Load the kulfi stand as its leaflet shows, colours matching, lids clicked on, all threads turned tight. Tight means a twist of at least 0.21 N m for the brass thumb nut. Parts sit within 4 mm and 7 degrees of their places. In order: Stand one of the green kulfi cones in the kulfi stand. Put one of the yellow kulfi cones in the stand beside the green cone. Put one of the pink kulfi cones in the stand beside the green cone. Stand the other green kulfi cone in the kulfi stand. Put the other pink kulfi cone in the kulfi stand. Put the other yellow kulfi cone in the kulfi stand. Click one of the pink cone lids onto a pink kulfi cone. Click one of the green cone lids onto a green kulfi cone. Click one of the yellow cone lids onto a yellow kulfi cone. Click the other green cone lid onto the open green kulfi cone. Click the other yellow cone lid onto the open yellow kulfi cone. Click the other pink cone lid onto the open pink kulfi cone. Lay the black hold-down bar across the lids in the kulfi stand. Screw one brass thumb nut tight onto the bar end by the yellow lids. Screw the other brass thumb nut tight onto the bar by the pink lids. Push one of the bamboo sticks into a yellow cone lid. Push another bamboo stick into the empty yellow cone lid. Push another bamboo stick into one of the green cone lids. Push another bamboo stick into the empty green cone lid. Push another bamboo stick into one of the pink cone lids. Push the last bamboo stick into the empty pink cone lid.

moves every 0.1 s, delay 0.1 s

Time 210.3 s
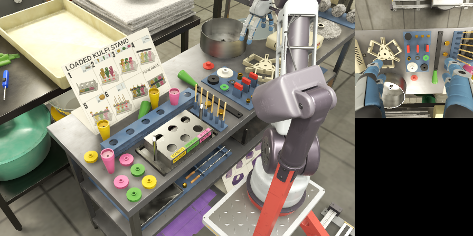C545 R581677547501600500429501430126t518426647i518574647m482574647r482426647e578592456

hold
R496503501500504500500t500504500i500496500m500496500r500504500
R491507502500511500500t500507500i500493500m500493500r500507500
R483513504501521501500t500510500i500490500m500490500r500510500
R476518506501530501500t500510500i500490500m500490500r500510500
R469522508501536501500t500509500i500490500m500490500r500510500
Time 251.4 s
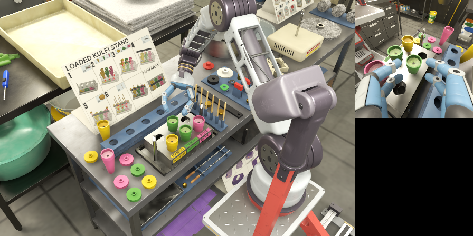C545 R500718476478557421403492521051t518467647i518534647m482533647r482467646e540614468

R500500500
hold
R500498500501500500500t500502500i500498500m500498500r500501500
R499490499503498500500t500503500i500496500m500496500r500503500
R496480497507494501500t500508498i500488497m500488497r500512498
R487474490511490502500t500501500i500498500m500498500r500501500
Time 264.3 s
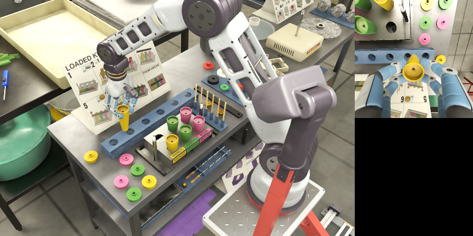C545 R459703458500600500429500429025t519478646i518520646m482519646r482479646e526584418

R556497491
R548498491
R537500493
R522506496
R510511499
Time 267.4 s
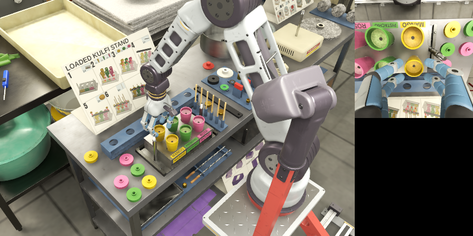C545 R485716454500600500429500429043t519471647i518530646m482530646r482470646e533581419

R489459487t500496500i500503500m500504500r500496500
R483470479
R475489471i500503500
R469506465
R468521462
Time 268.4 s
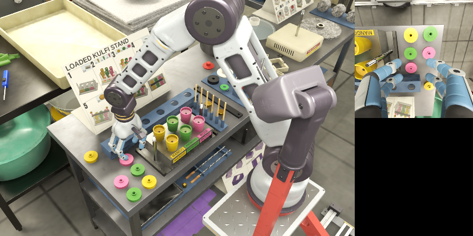C545 R459720423501600500429501429050t519467647i518533646m482534646r482467646e517586405

R479539475
R486541483
R493534491
R498524496
R500511499
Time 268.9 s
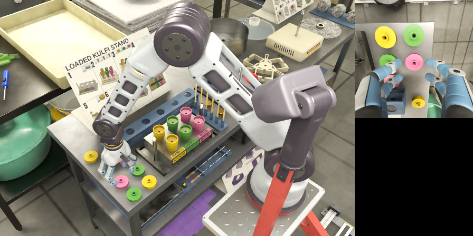C545 R452738414500600500429500429050t519467647i518533646m482534646r482467646e503597404

R500504500
hold
R500500501
hold
hold
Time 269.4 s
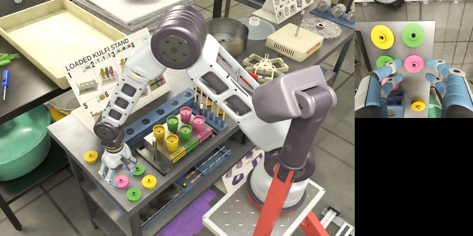C545 R452739415500600500429500429050t519467647i518533646m482534646r482467646e502598404

R500508500
R500516500
R500520500
R500517500t500502500i500499500m500499500r500501500
R500512500t500505500i500496500m500495500r500505500
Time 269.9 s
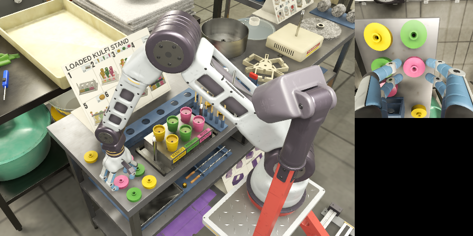C545 R452746414500600500429500429050t519467647i518533646m482534646r482467646e498602405

R500507500
Rt500505500i500496500r500505500
R500502500t500505499i500496500m500496500
Rt500506499i500496500m500496500r500504500
Rt500505500i500496500m500496500r500504500
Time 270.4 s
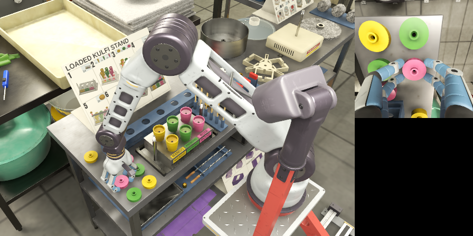C545 R452747415500600500429500429038t519475646i518528646m482528646r482470646e498603405

Rt500499500i500501500m500496500
Ri500501500m500501500r500504500
R500501500r500504500
R500492500r500504500
R501480500r500504500
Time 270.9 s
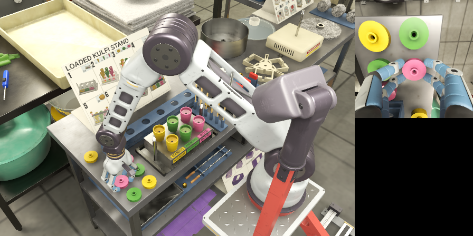C545 R452747415500600500429500429039t519474646i518529646m482528646r482475646e498602405

R502463501i500499500m500499500r500501500
R505452504t500506499i500490498m500490498r500508498
R510446508t500512497i500482495m500482495r500516495
R516446512t500515495i500478493m500478493r500521492
R524450517
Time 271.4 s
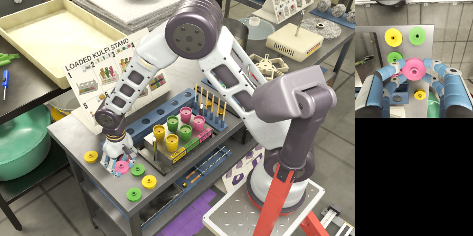C545 R455726417500600500429500429033t519476646i518526646m482525646r482477646e510591404

R531456523i500481494m500481494
R537466528t499512496r500520493
R542475531
R545485534
R547491535
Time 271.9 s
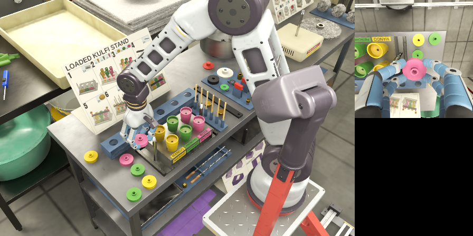C545 R476706433500600500429499429033t519477646i518526646m482525646r482477646e536576406

R547497535
R548500535
R548502536
R548502536
R547503536
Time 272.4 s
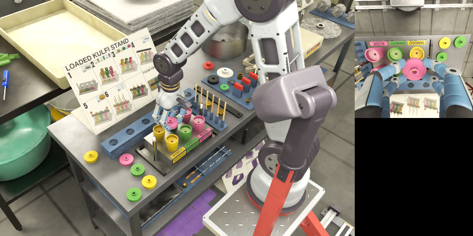C545 R498706449500600499429499429033t519477646i518526646m482525646r482477646e546573410

R547502535
R544502532
R537504528
R524509519
R513513510
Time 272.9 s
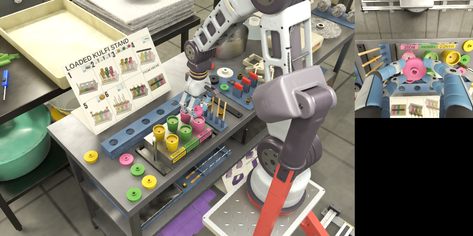C545 R520708466500600499429499429033t519477646i518526646m482525646r482477646e555573418

R505510504
hold
R499500500501500500500
hold
hold
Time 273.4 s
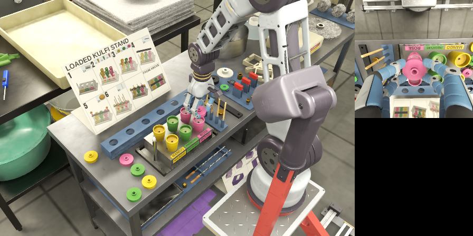C545 R522711467500600500429500429033t519477646i518526646m482525646r482477646e554574419

R500509499
R501518499
R501520499
R500515499
R500511500
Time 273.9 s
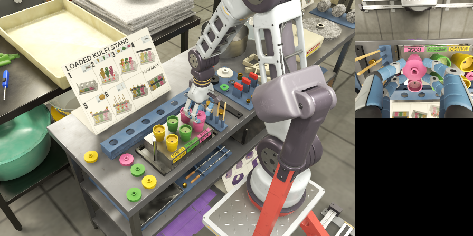C545 R522718467500600500429500429033t519477646i518526646m482525646r482477646e551577424

R500509500
R500508500
R500510500
R500513500
R500515500
